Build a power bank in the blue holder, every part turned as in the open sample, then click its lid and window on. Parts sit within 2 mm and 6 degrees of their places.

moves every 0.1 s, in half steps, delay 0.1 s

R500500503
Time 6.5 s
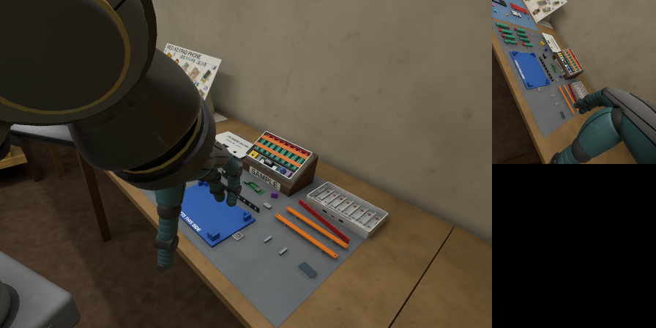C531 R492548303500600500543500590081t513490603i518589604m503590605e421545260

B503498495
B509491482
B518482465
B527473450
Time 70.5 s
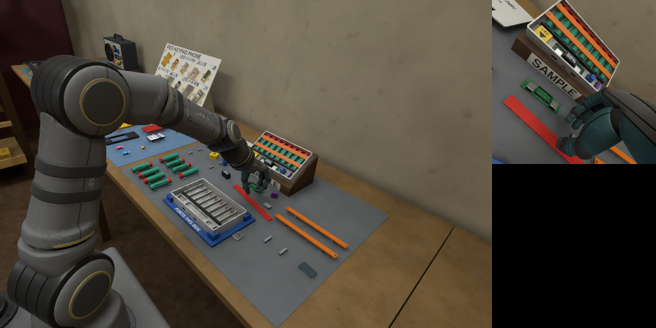C531 R511616411499600500584500554022t512522604i518557605m504557605e452531339

hold
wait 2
Rt500497501i499505501m500497498
Rt500487502i498515502m500486488
Rt500476501i496526501m501482475
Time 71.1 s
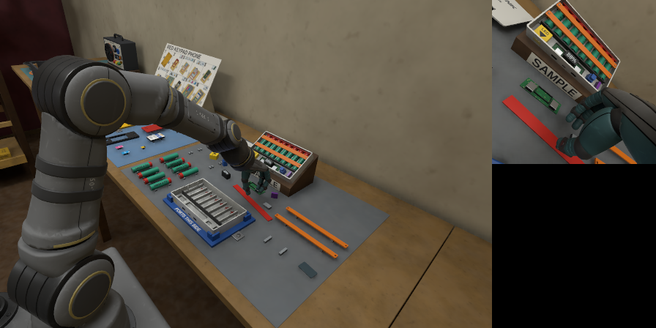C531 R512616411499600500584500554026t512518605i517562606m504552602e452531339

Rt501472498i496526497m501485465
Rt501479497m501493471
Rm501498485
Ri499505498m500499494
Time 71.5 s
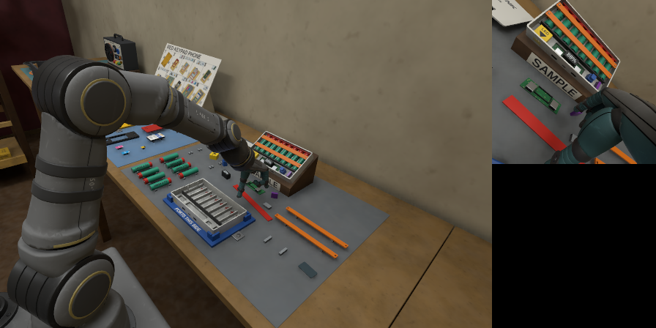C531 R512616411500600500584500554056t513492604i514584605m505537567e452531339

Rm500500497
hold
Rt500504501i500496499
R500500497t500508500i500490492
R500502497t500511496i500488490
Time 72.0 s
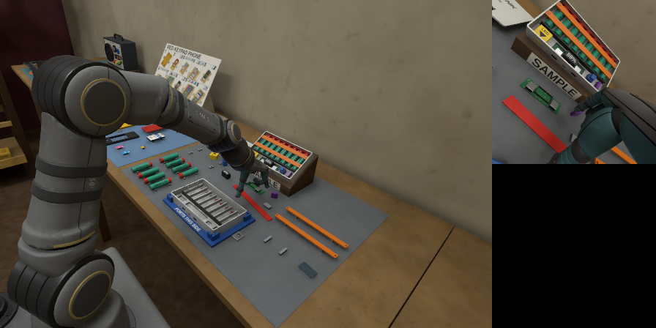C531 R512616411499600500584500554055t513492604i513582605m505537563e452531339

R500502497502498499500t500513489i500489487
Rt499512487i500490492
R502504499t500511490i501490496
R502504499t500511495i501491499
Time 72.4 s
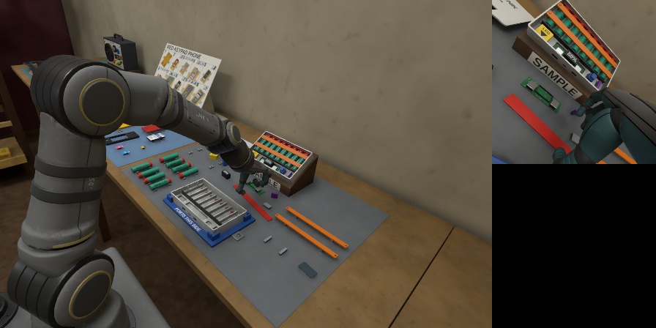C531 R511616411500600501584500554031t513508594i513566592m505537563e452530339

R499506498t501511498i501495500
R499504498t500505499i500496500
R499504498t500502500
R500506497i500499500
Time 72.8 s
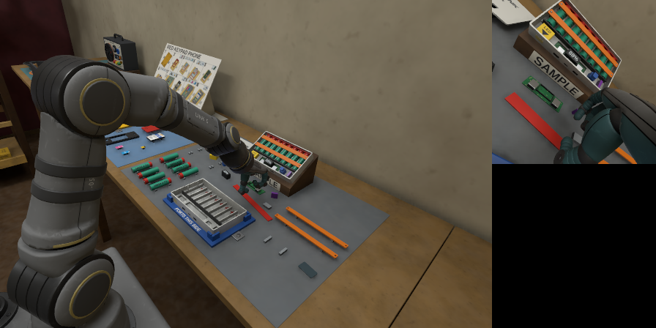C531 R511617411500600501584500554017t513518590i514559592m505537563e452531339

R500506497500498500500t501501500
R500506497t500500499i500498499
R500504497t501504499i501495498m500500498
R500504497t500501500i500501500m500500499
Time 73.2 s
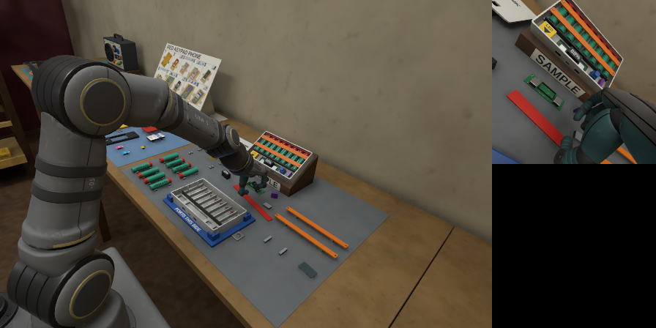C531 R511618410500600501583500555016t514519590i514558591m505537563e452531339

Ri499502501
R502502499i499503501m500500501
Ri500501500
hold
R500500500
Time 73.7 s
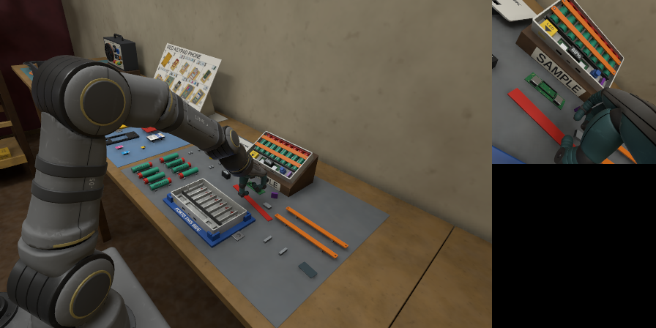C531 R511619410500600501583499555016t514520590i514559591m505536562e452531339

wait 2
R502510499
R502520499
R502528499498500501500
R500528500
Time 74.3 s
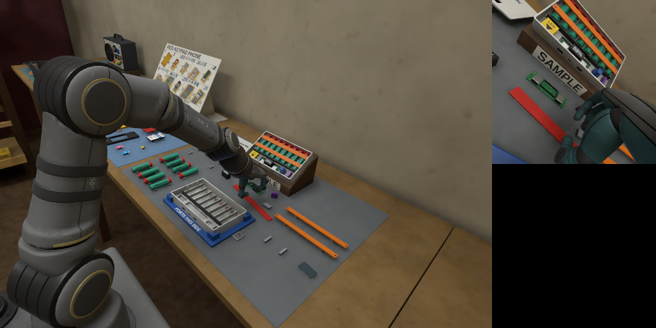C531 R511621410500600501583500555016t514520590i514559591m505536562e452531341

R500528500
R500524500
R502518499
R502512499
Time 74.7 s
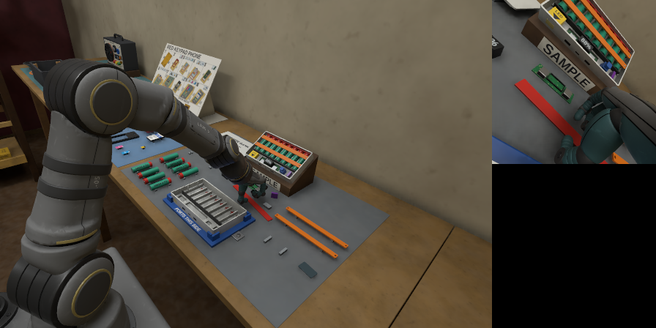C531 R511626410500600500583500555016t514520590i514559591m505536562e453532343

hold
hold
hold
Rt501505500i501495500
hold
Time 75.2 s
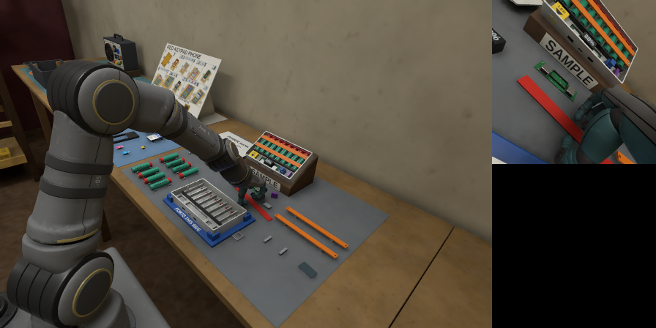C531 R511627410500600500583500555016t514520590i514559591m505536562e453533344

hold
Ri500495500
Rt500501500
Rt500502500i500495500
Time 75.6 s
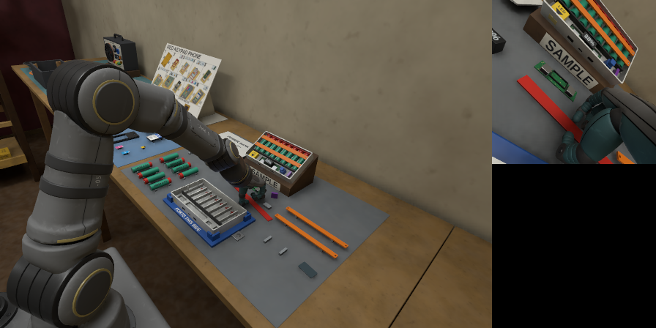C531 R511627410500600500583500555007t515525591i515553591m505536562e453533344

Rt500503500i501495500
Rt500503500i501495500
Rt500500499i500499499
Rt500503498i500497498m500500498
Rm500500497
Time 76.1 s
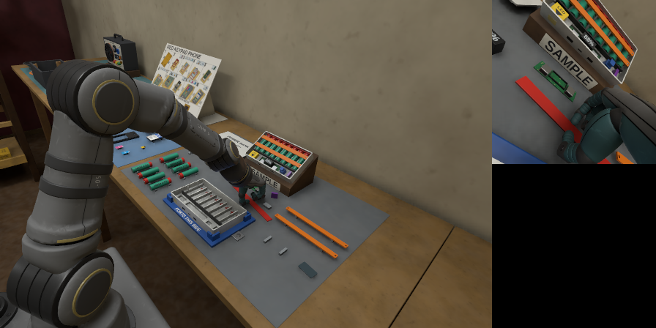C531 R511627410500600500583500555005t515525591i515550592m505536562e453533344

Rt501504498i501496498
Rm500500497
Rm500500497
hold
Rm500500497
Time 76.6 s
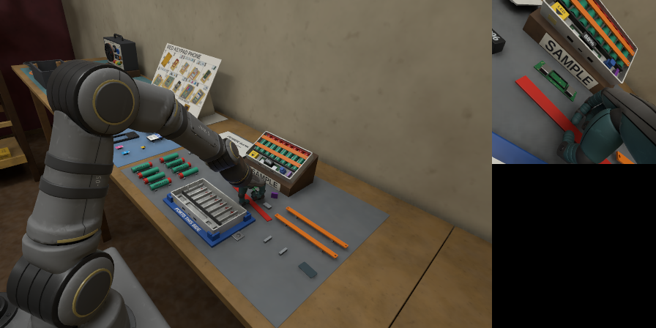C531 R511627410500600500583500555005t515525590i515550592m505537558e453533344

hold
R500496500
R500492500m500501498
R502486499
R503480500
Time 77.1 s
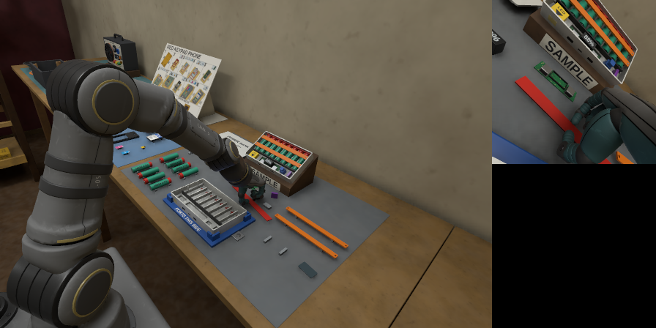C531 R511626410500600500583500555005t515525590i516550592m505537555e452532343

R502474499
R500472500
R500468500
R500474500
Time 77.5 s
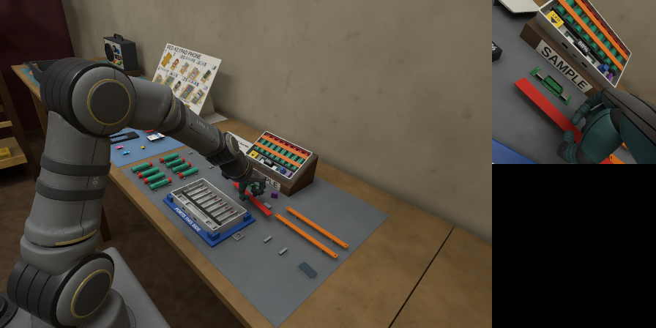C531 R511622410500600500583500555006t515525590i516550592m505538554e452531340

R500482500
R502492499
hold
hold
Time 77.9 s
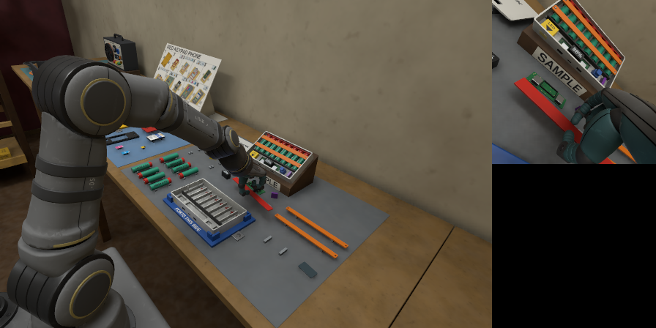C531 R511619410500600500583500555006t515526590i516550592m505538554e452531339

hold
R502484499509496511500
R500468497520492520500
R500454494531488531500
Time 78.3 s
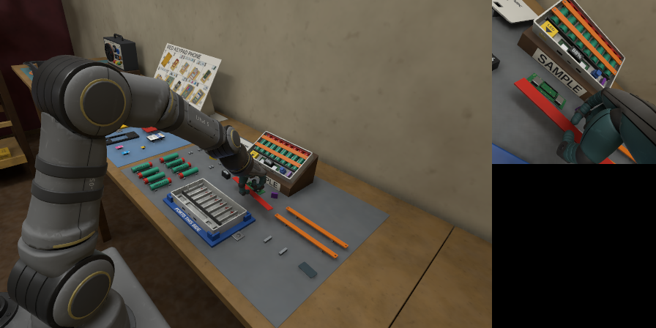C531 R510617410494600504582502557006t515526590i516550592m505538554e453530337

R502450493537486537500
R502450493542482543500
R502448496550480550500
R503450497556478554500
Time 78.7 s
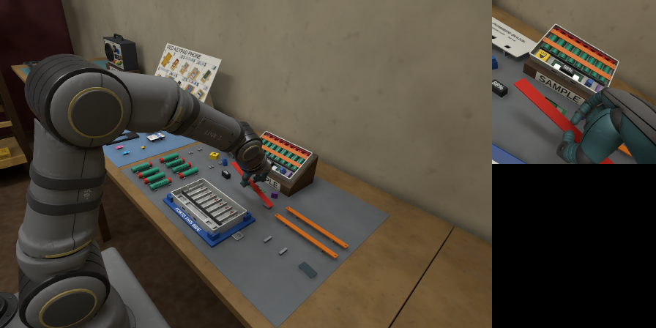C531 R510609409473594522577507564006t515525590i516550592m505538554e455529330

R504454499562476558500
R504460499563476559500
R506470498562476561500
R506480498556478557500
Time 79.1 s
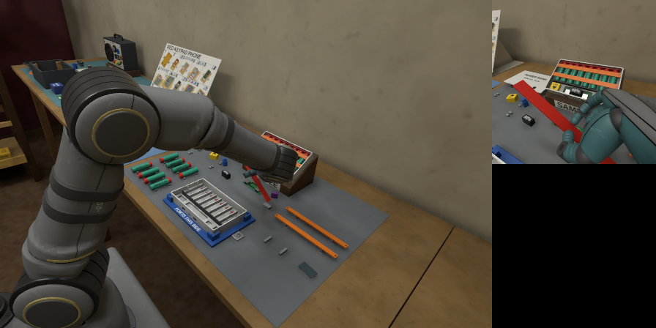C531 R509601410440566545564506576006t515526590i516550592m505538554e465532327

R506490498548480548500
R503496497535486536500
R502498499520492520500
hold
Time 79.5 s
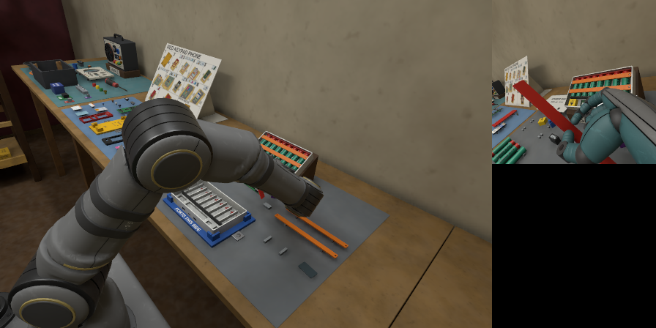C531 R509598410421534551554500584006t515526590i516550592m505538554e480540326

hold
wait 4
R498500501
hold
hold
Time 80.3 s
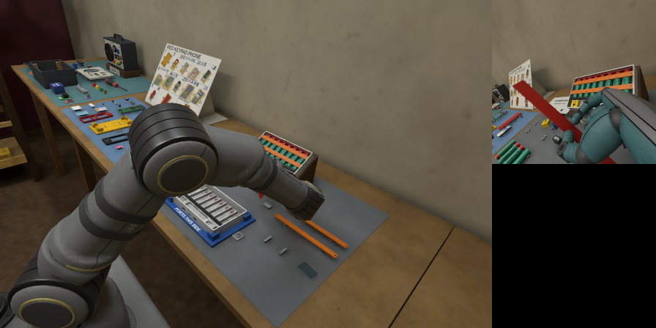C531 R509598410420531551554500584006t515526590i516550592m505538554e481541326

hold
R500492500491492489500
R498486501479486478500
R494482502465482462500
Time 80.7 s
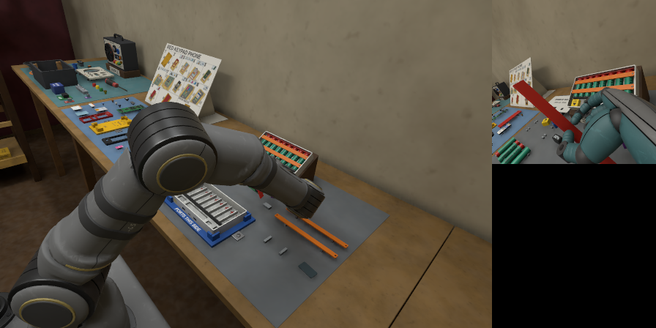C531 R509597410420535548552501586006t515526590i516550592m505538554e481541326

R488486502455486446500
R482490500447494437500
R476494497445506434500
R472500495443520438500
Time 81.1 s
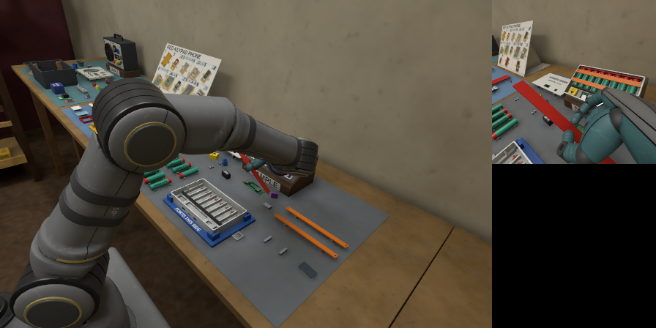C531 R506597409438574525548511587006t515526590i516550592m505538554e467533329

R471504493444532443500
R467508491445544450500
R467510491448554457500
R464514491454566468500
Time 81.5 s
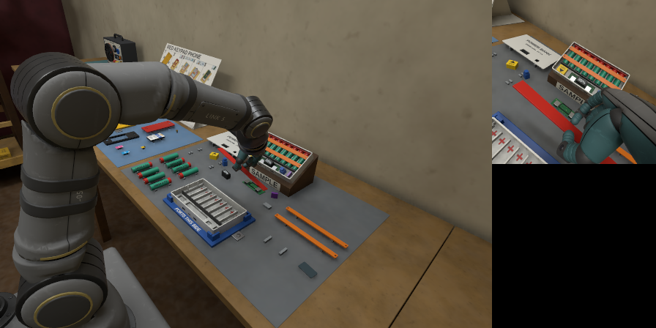C531 R502598407465593509568519571006t515526590i516550592m505538554e453528328

R465518490462574477500
R466522487477582485500
R467524483489588491500
R465526483498590491500
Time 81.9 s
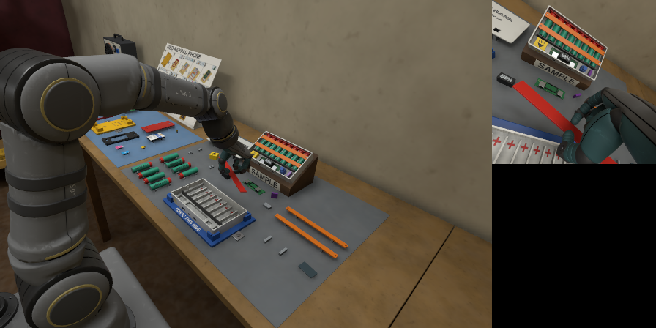C531 R495602405481598503596518523006t515526590i516550592m505538554e447527328

R465526483501590492500
R466528484501590489500
R466528484500588487500
R466530487497586484500
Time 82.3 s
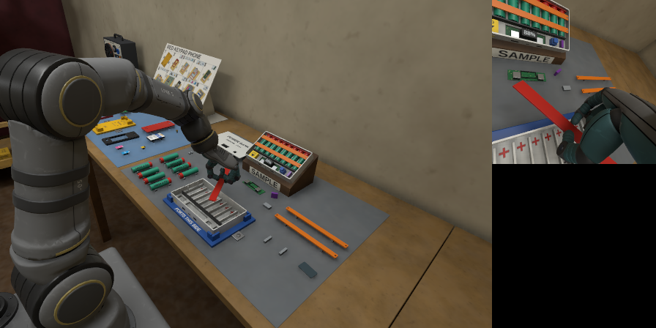C531 R490607403489599511596513476006t515526590i516550592m505538554e447528331

R467530489495582481500
R472528492490570479500
R479524494489552481500
R489516496491530486500
